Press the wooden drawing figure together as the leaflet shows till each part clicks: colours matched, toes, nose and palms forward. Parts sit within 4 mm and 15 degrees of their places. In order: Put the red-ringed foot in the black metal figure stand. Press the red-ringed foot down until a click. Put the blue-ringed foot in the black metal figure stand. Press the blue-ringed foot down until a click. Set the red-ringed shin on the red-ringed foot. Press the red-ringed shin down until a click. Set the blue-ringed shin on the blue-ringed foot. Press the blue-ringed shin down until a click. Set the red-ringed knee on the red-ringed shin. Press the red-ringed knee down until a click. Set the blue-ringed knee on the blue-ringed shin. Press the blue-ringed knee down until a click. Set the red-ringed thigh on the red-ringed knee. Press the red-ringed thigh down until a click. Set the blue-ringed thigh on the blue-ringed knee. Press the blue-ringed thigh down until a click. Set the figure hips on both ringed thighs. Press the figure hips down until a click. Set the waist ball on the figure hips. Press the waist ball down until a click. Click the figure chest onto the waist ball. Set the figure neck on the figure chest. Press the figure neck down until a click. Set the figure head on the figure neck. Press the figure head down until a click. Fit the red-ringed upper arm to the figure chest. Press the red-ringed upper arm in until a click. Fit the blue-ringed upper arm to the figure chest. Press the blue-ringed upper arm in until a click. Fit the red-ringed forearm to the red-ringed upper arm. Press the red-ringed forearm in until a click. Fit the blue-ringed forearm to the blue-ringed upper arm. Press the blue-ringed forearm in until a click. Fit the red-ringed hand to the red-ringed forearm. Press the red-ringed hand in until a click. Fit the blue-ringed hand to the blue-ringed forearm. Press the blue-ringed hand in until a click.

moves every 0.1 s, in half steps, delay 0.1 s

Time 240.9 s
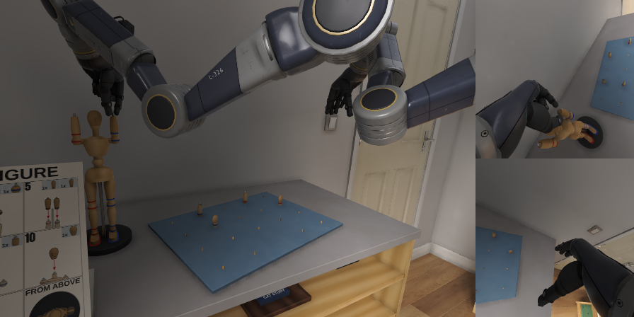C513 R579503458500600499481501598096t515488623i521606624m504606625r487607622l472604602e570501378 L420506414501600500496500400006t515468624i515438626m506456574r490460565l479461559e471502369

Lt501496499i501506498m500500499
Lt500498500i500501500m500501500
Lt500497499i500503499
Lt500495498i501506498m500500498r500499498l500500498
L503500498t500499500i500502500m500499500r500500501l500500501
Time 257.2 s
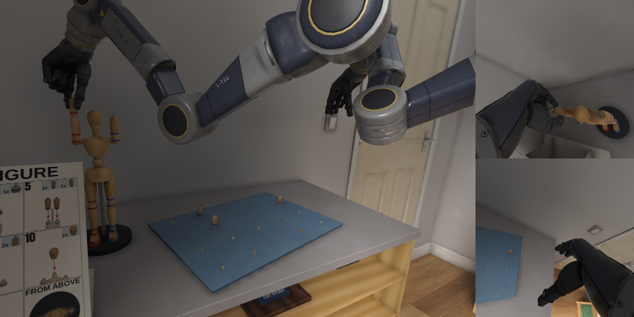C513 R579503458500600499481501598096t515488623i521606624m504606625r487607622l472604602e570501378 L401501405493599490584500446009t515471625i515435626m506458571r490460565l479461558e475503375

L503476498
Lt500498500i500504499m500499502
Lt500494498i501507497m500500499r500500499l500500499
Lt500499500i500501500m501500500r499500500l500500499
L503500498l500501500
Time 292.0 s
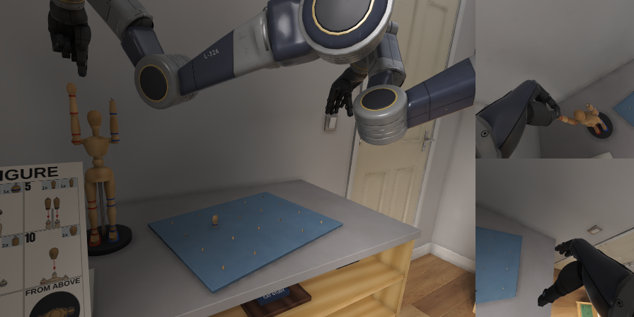C513 R579503458500600499481501598096t515488623i521606624m504606625r487607622l472604602e570501378 L410484409500600500551501414000t513458624i517448625m506455566r490458559l478459553e469493374

L569536523t502513500i499487500m500501508r500502507l501503504
L574544524m500500506l501502504
L578550526499500498500m500500502
L580556525m500500501
L578562526499498498500l500500501
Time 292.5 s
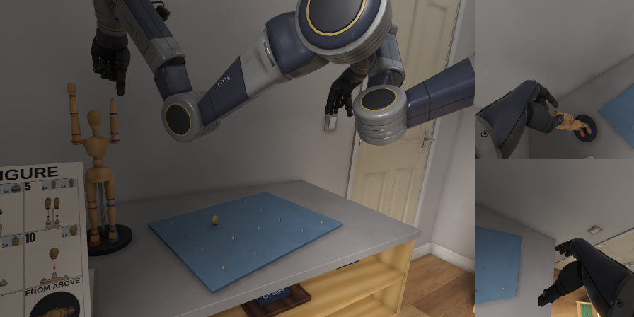C513 R579503458500600499481501598096t515488623i521606624m504606625r487607622l472604602e570501378 L430497416500600500551500414009t515471624i516436625m506456573r490460566l479461558e482510378

L577564527496496498500i499499500
L575566526495496496500
L573568525496496498500l500499501
L571570522496494498500
L569570520496494498500
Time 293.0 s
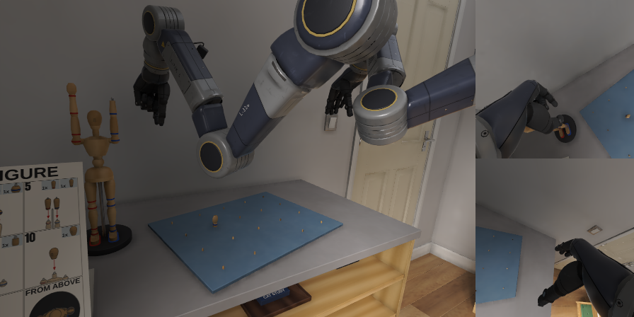C513 R579503458500600499481501598096t515488623i521606624m504606625r487607622l472604602e570501378 L448514423501600497554497416010t516471624i515435625m506457574r490460566l479461559e496524376

L568572521496496498500
L565576520497496495500
L562580520497494495500
L560580516496494498500
L556582514496496498500
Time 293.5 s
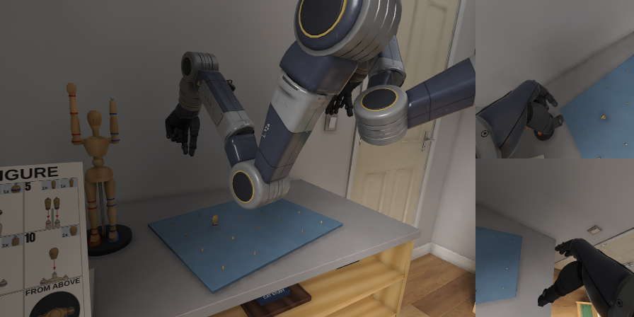C513 R579503458500600499481501598096t515488623i521606624m504606625r487607622l472604602e570501378 L468538430505600493559491419010t516471624i515435625m506457574r490460566l479461560e515538366

L552582512496496498500
L548578508497496499500
L540574503499496498500
L532568501499496498500
L524562501499498498500
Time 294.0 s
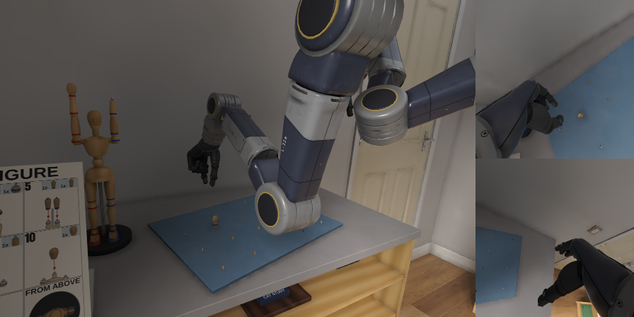C513 R579503458500600499481501598096t515488623i521606624m504606625r487607622l472604602e570501378 L480558432507599490561488422010t516471624i515435625m506457574r490460566l479461560e523542356

L517554501499498498500
L512546500
L509540499500498500500
L506532498
L503516498
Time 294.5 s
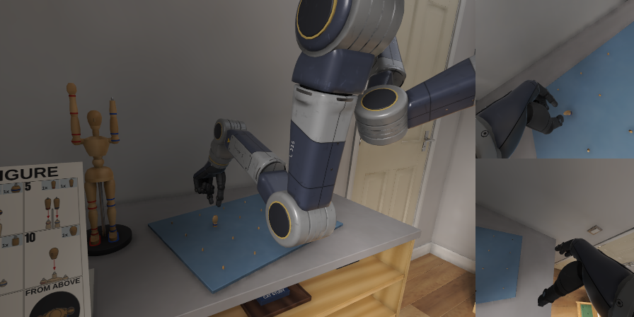C513 R579503458500600499481501598096t515488623i521606624m504606625r487607622l472604602e570501378 L484573433509599489563486423010t516471624i515435625m506457574r490460566l479461560e527544351

hold
L502498499500500500500
hold
L502500499
L501514497
L502530496500498500500
L502536496
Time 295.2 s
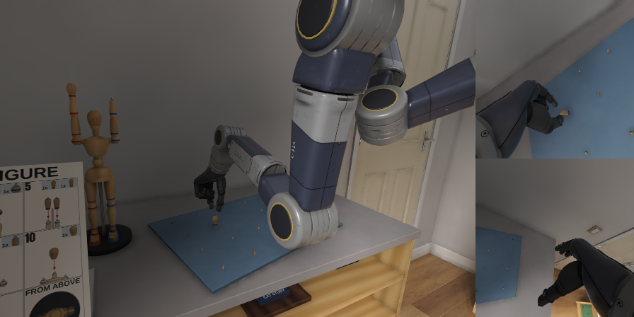C513 R579503458500600499481501598096t515488623i521606624m504606625r487607622l472604602e570501378 L484578432509599489563486423010t516471624i515435625m506457574r490460566l479461560e528544349

L503532498
L503522498
L503512498
L503506498
hold
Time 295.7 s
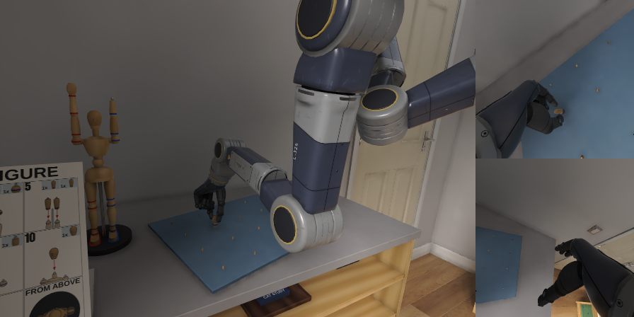C513 R579503458500600499481501598096t515488623i521606624m504606625r487607622l472604602e570501378 L484585432509599489563486424010t516471624i515435625m506457574r490460566l479461560e529544348

hold
Lt499497500i500504500
Lt500497499i501503499
Lt500493498i501508498m500500498r500499498l500500498
Lt500501500i500501500m499500500r500499500l501500500
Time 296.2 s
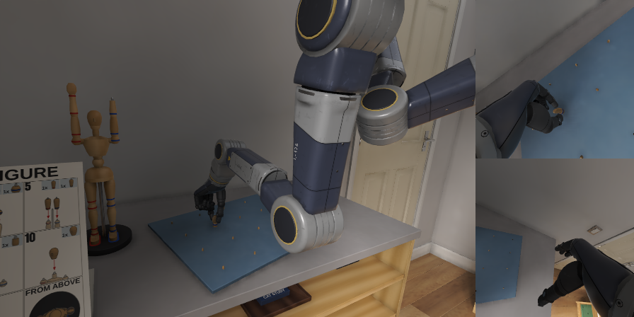C513 R579503458500600499481501598096t515488623i521606624m504606625r487607622l472604602e570501378 L485585432509599489563486424004t515467623i516439624m506457574r490460565l478461559e529544347

Lt500498500i500503500m500500499r500500499l501500500
Lt501495499i501506499m500500497r500500498l500500498
Lt500500501i500499501m500500501r500500501l500500501
Lt500501500i500499500r500500501l500500501
Lt500497500i500504499m500500501r499500500l501500500
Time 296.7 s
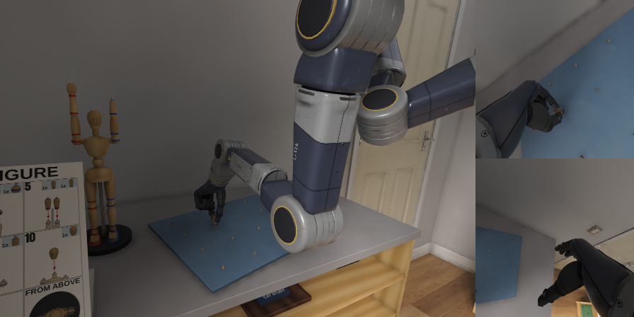C513 R579503458500600499481501598096t515488623i521606624m504606625r487607622l472604602e570501378 L484585432509599489563486424002t515466624i516442625m506457573r490460565l479461559e529544347

Lt500501501i500498501m500500501r500500501l500500501
Lt500499501i500500501
Lt500499500r500500501l500500501
Lt500492498i501508498m500500498r500500498l500500498
Lt500497500i500503500m500499500r499500500l500500499
Lt500499500i500501500
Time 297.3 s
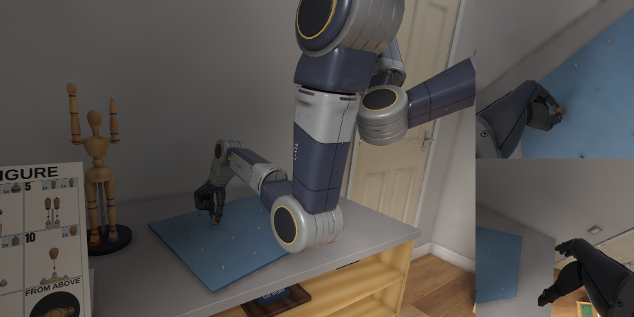C513 R579503458500600499481501598096t515488623i521606624m504606625r487607622l472604602e570501378 L484585432509599489563486424000t515464624i516443625m506457573r490460565l478461559e529544348

Lt501496499i501505498m500499500r500499500
Lt501491497i502509496m500500497r501500497l501500497
Lt501489496i502511496
Lm500500497r500500497
Lm500500497r500500497l501499498
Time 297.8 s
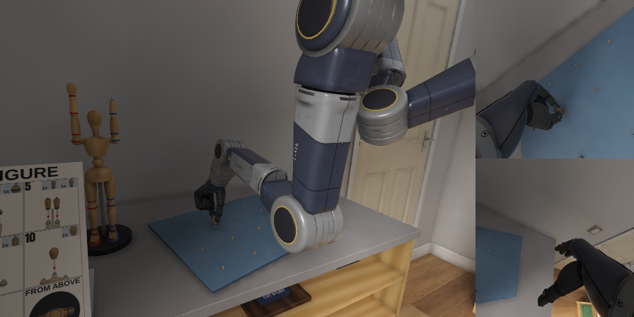C513 R579503458500600499481501598096t515488623i521606624m504606625r487607622l472604602e570501378 L484585432509599489563486424000t515463624i517444625m506456571r490460563l479461556e529544348

Lm500500497r500500497l501499498
Lm500500497r500500497l500500498
Lm500500497r500500497l500500498
L503496498t501492498i501509497m500500497l500500498
L503484498t501494499i500507498m500500497r500499498l500499498
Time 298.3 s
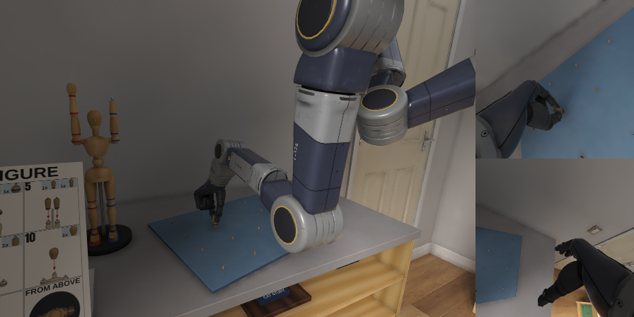C513 R579503458500600499481501598096t515488623i521606624m504606625r487607622l472604602e570501378 L484585432509599489563486424000t515463624i517444625m506456567r490460559l479460554e529544347

L501470497t501495499i500506498
L495460496t501496499i500505499r499498500
L487454494i501504499m500500501l500500501
L481446493500502500500t501497499m500500502r500499501l500500502
L476440492i501503499m500500503r500500502
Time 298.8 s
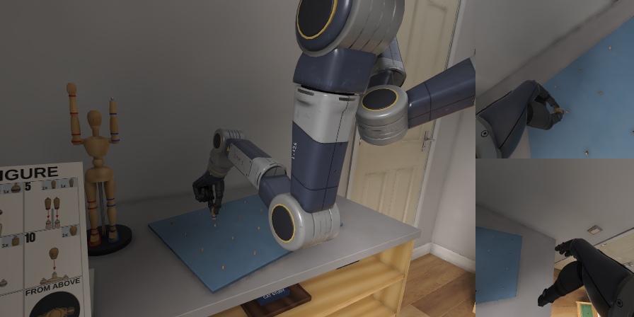C513 R579503458500600499481501598096t515488623i521606624m504606625r487607622l472604602e570501378 L482576431509599489563486424000t515464624i516443626m506456565r490458558l478459552e527544350

L469432489500502500500i500503499r500501502l501501502
L464424488501504502500t500497499m500501502r500501502
L458418486
L453414485500504500500m500500501r500500501l500500501e453482542
L450410484500504500500m500500501
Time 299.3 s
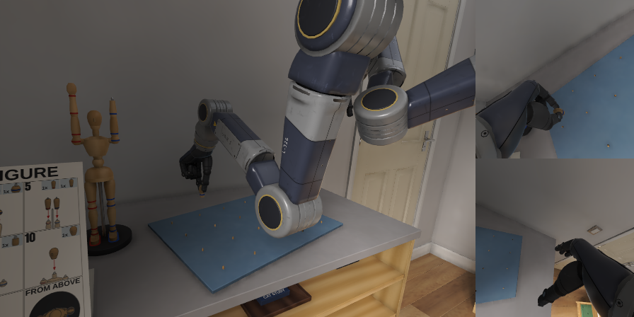C513 R579503458500600499481501598096t515488623i521606624m504606625r487607622l472604602e570501378 L473558429508599490561487422000t515464624i516443626m506456568r490459560l479460555e522542357

L449410483501504502500t500498499
L450410484501504502500m500500501
L449410483500504500500i500502499
L449410483502504499500r500500501
L446412482503504501500
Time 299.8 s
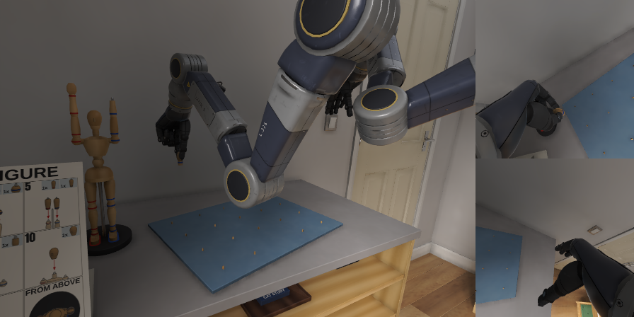C513 R579503458500600499481501598096t515488623i521606624m504606625r487607622l472604602e570501378 L457530424507599491558488419000t515464624i516443625m506456569r490459561l479460555e503530372

L446412482501506502500
L446412482
L446414482501504502500
L446418482
L449424483501504502500
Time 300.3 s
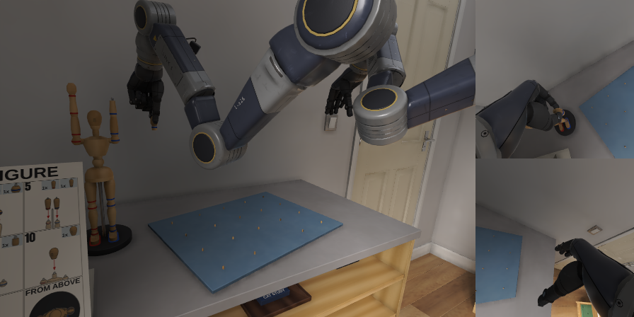C513 R579503458500600499481501598096t515488623i521606624m504606625r487607622l472604602e570501378 L440507420506599492554490417000t515464624i516443625m506456569r490459562l479460555e485513379

L452430483
L454438484503502501500
L458448486503502501500
L463458486
L465466486
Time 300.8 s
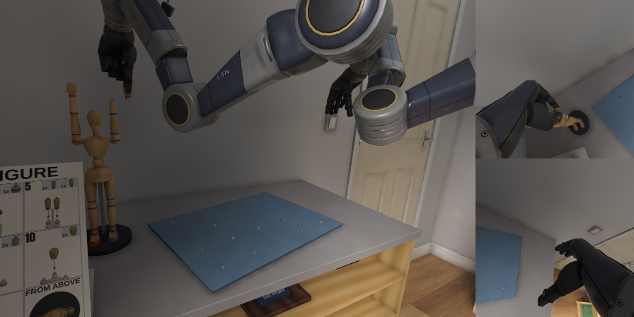C513 R579503458500600499481501598096t515488623i521606624m504606625r487607622l472604602e570501378 L428491417506600492552490415000t515464624i516443625m506456569r490459562l479460555e476499380

L472482489501500502500
L477494491
L489498493
hold
hold
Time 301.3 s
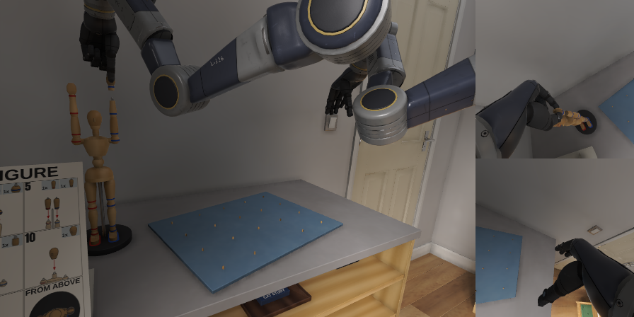C513 R579503458500600499481501598096t515488623i521606624m504606625r487607622l472604602e570501378 L420487414506600493552491415000t515464624i516443625m506456569r490459562l479460555e472493378

hold
Lt501494499i501506498
Lt501490497i502511496m500500498r500500498l500500499
Lt501490497m500500497r500500497l500499498
Lt501490497m500500497
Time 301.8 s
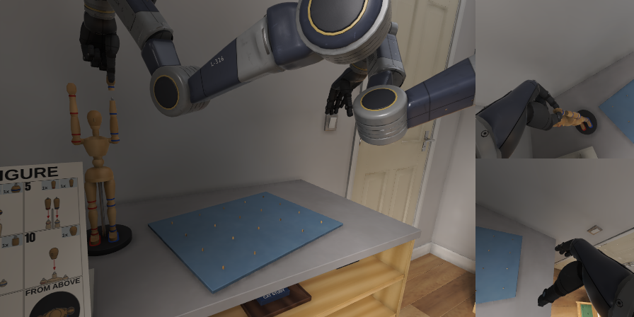C513 R579503458500600499481501598096t515488623i521606624m504606625r487607622l472604602e570501378 L420487414505600493552491415000t515463624i516444625m506456569r490459561l478460555e472493378

Lm500500497r500499497l501499498
Lm500500497l500499498
L503498498501502502500r500499498
L505506497508506505500
L506514494514508508500m500499498r499499498l500500499
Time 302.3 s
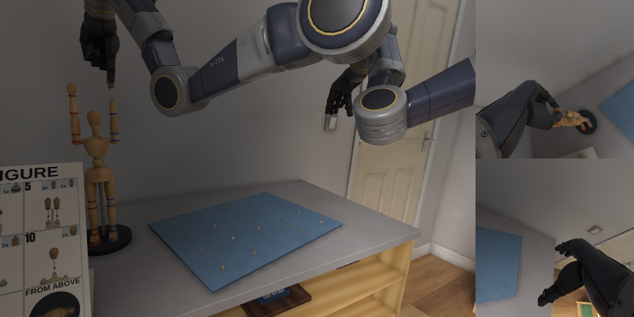C513 R579503458500600499481501598096t515488623i521606624m504606625r487607622l472604602e570501378 L420487414504600494551493414000t515463624i516444625m507456564r490458557l478458552e472495377

L504516495511504507500
L503512498
L503510498
L503510498
L503510498
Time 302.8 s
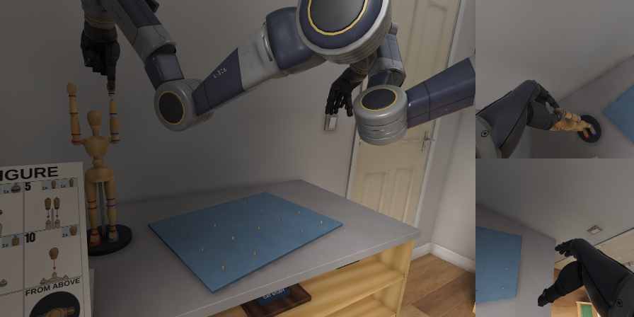C513 R579503458500600499481501598096t515488623i521606624m504606625r487607622l472604602e570501378 L420491414501600500549500413000t515463624i516444625m507455562r489457556l478458551e474500377

L503508498
hold
hold
Lt501495498i501505498
Lt501500500i500501500
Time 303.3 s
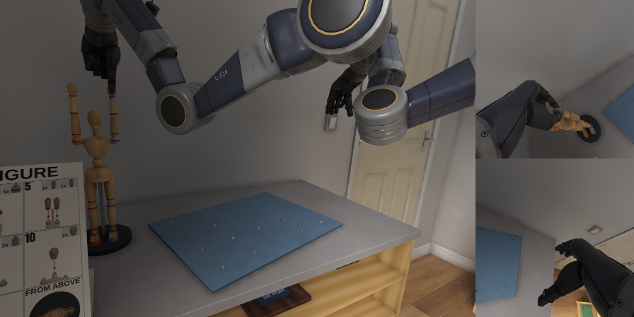C513 R579503458500600499481501598096t515488623i521606624m504606625r487607622l472604602e570501378 L420493414501600500549500413000t516463624i516444625m507455562r489457556l478458551e475501376

Lt500502500i500499500
Lt500503500i500497500
Lt500503500i500496500
hold
Lt500502500i499497500m500501504r500502504l501501503
Lr500501504l500501503
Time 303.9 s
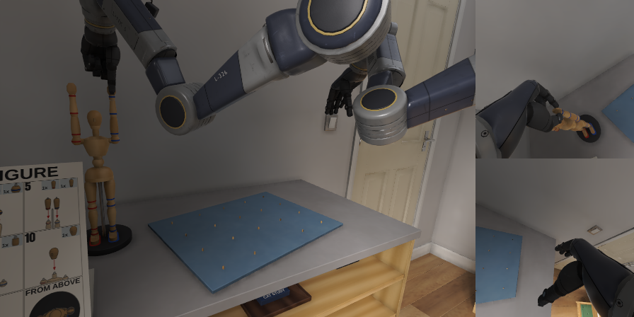C513 R579503458500600499481501598096t515488623i521606624m504606625r487607622l472604602e570501378 L420493414501600500549500413005t516467624i516439625m507455563r490458557l478459552e475501376

L503488498m500501508r500502507l501502506
L501472497m500500505l500500503
L501468497t500499500i500502500m500500507r500501506l501501505
L503476498t500494499i501506499m500500503r500500502l501501502
L503486498t499500500i500501500m499500503r500500502l501501502
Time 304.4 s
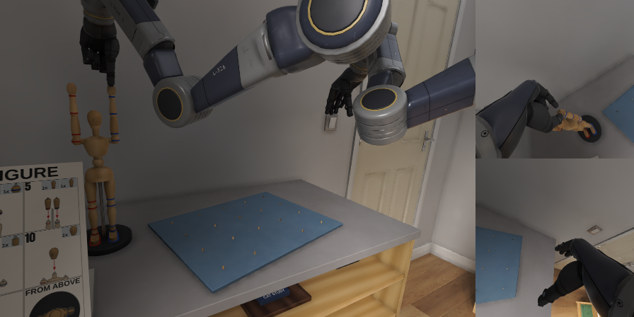C513 R579503458500600499481501598096t515488623i521606624m504606625r487607622l472604602e570501378 L420488414501600500549500413005t516468624i516439625m507456572r490460565l478460558e473498377

L503492498t500496499i500504499m499500500r501500500
Lt500501500i500499500m500500501r500500501l500500501
Lt500497499i500504499m500500499r500500499l500500499
Lt500499501i500501501m500500501r500500501l500500501
hold
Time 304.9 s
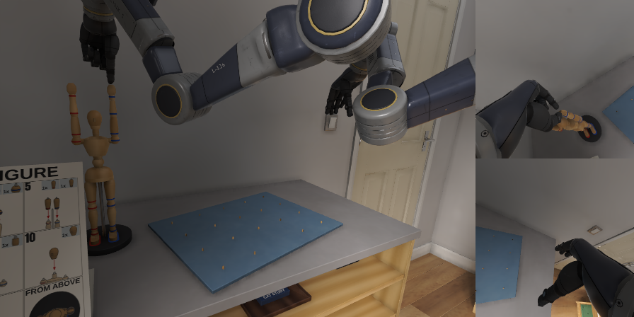C513 R579503458500600499481501598096t515488623i521606624m504606625r487607622l472604602e570501378 L420487414501600500549500413000t515464623i516444625m506456573r490460565l479461559e473496377

Lt499499501i500502501r500500501
Lt500497500i501504500
Lt500496500i501505500
Lt500496500i500504499
Lt500497501i500503500
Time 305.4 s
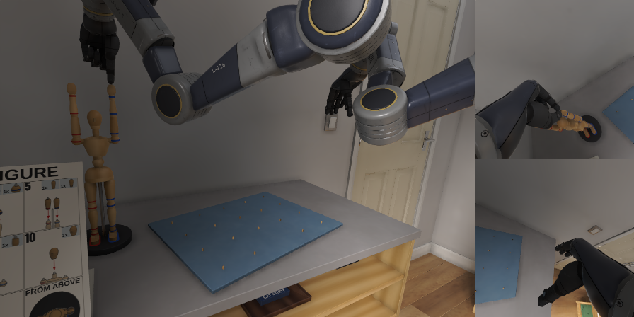C513 R579503458500600499481501598096t515488623i521606624m504606625r487607622l472604602e570501378 L420487414501600500549500413000t515461624i517447626m506456574r490460566l479461560e473496377

Lt500498500
L503502498t500495498i501507498m500500499r500500499l500500499
L503506498t501490496i502512496m500500497r500500497l501500497
L503508498t501491497i502510497
L506510498t501496499i501505499m500500497r500500497l501499497
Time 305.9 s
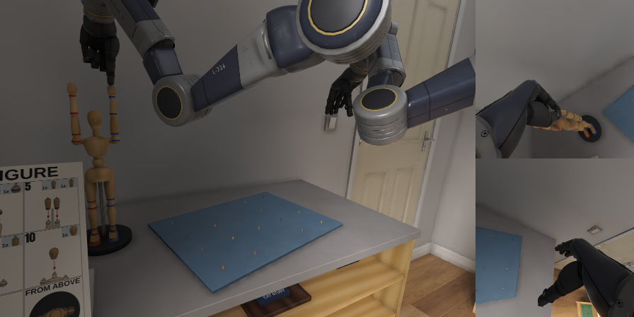C513 R579503458500600499481501598096t515488623i521606624m504606625r487607622l472604602e570501378 L420488414501600500549500413000t515460624i517450625m506456572r490460564l479461558e473497377

L506514498t501491497i501508497m500500497r500500497l500500497
L507522500t501492497m500500497r500500497l500500498
L506526501t501492497m500500497r500499498l500499498
Lm500500497r500499498
Lt501492498
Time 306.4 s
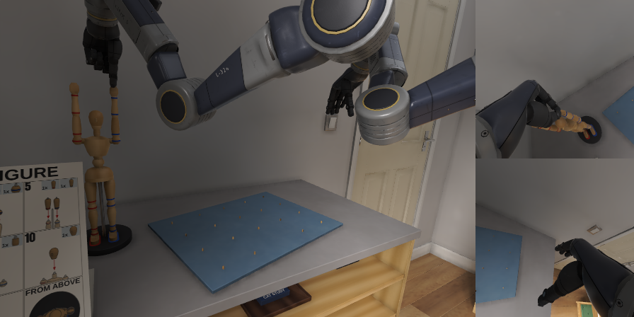C513 R580503458500600500481500598096t515488623i521606624m504606625r487607622l472604602e570501378 L421489415499600501549501413000t515459624i517450625m506456568r490459560l479460554e474499377

L499522498r500499499
hold
L498516497
L495504496
L494494494t501496499i501504499
L498490494t501500500i500499500m500500501r500500501l500500501
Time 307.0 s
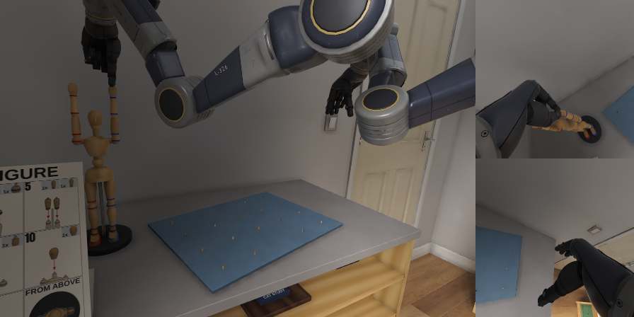C513 R579503458500600499481501598096t515488623i521606624m504606625r487607622l472604602e570501378 L420489414500600500549500413000t514460624i517449625m506456566r490458559l479459554e474498377

L504480495t501508500i499491500m500500504r500500502l500500502
L507466496t501513500i498483501m500500506r500500503l500500503
L509456492t500511500i498486500m500500506r499500503l500500502
L510450486t500506500l500500502
L513442480i500498499m500500502r500500502e466464462
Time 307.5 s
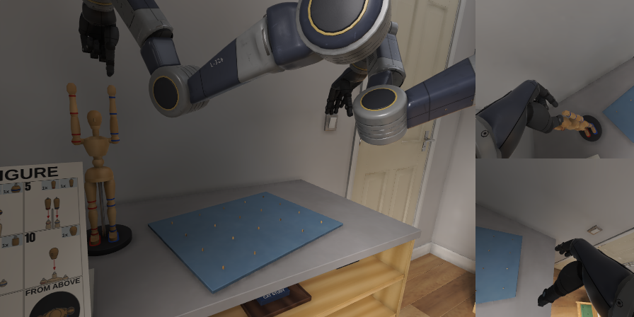C513 R579503458500600499481501598096t515488623i521606624m504606625r487607622l472604602e570501378 L421479413501600500549500413011t515472625i515435626m506456573r490459563l478460557e471491377

L515438471r500500502l500500501e446462416
L519438462502500499500e448458400
L523436457r500501501l500501501e459450403
L527440457r500501501e470448412
L526446460e481450425
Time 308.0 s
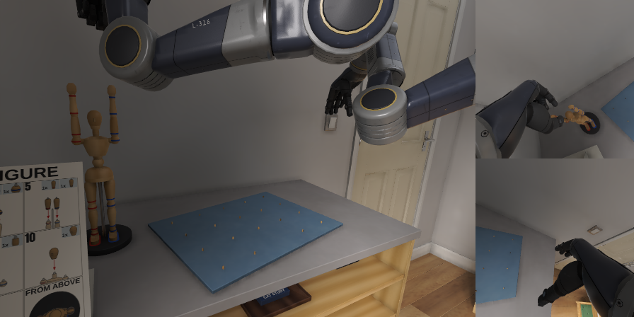C513 R579503458500600500481500598096t515488623i521606624m504606625r487607622l472604602e570501378 L425463403500600500549500413012t515473625i515434625m506456574r490459565l478460559e459478353

L526456462l501500501e488456436
L522466464e493464445
L518482469l501500501e498482459
L514502477e500504474
L509510485e500510486
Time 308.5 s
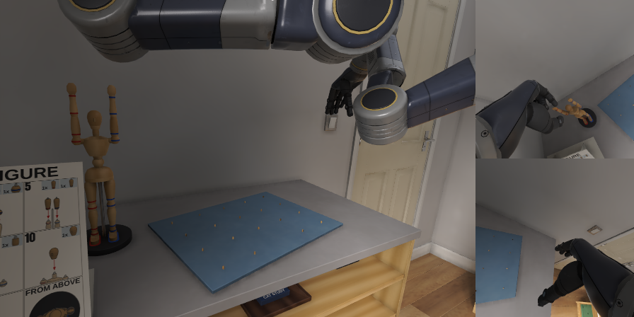C513 R579503458500600499481501598096t515488623i521606624m504606625r487607622l472604602e570501378 L430456395501600501549500413012t515473625i515434625m506456574r490460566l479461560e457472339

L506504494e500504493
L503500498
hold
hold
hold
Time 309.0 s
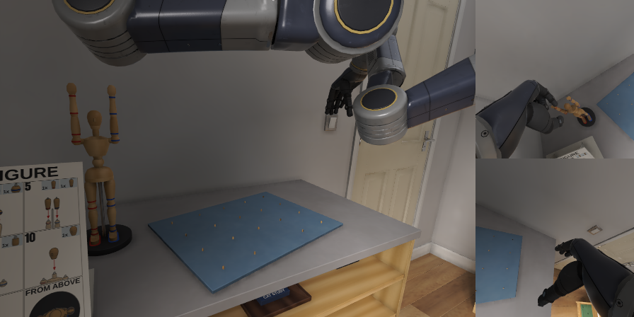C513 R579503458500600499481501598096t515488623i521606624m504606625r487607622l472604602e570501378 L431457394501600501549500413012t515473625i515434625m506456574r490460566l479461560e457473338

hold
hold
hold
hold
hold
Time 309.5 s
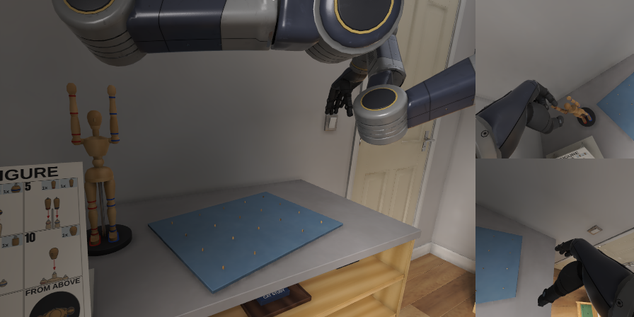C513 R579503458500600499481501598096t515488623i521606624m504606625r487607622l472604602e570501378 L430457394501600501549500413012t515473625i515434625m506456574r490460566l479461560e457473338

done
